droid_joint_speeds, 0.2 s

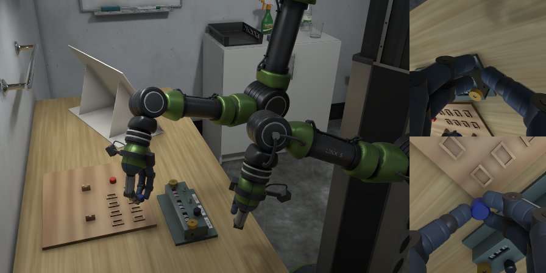R joints 14 5 101 25 -77 138, 540 -288 94, -2 -2 -100, -87 -49 3, 9, tips 0 -14 144, 12 13 146, -12 12 146. L joints -36 3 107 -15 -94 -104, 420 -60 114, -15 -39 -91, 75 55 -36, 6, tips 0 12 145, 12 -11 146, -12 -11 147. Torso joints 669. Base. Camera 963 460 710, -57 -67 -47, -77 64 1

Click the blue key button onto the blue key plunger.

[-0.12, -0.57, 0.61, 0.04, -0.14, -0.11, 1.00, 0.000, 0.000, 0.000, 0.000, 0.000, 0.000, 0.000, 0.000, 0.000, 0.00, 0.00, 0.00, 0.00, 0.00, 0.00, 0.95, 0.000, 0.000, 0.000, 0.000, 0.000, 0.000, 0.000, 0.000, 0.000, 0.000, 0.000, 0.000, 0.00]
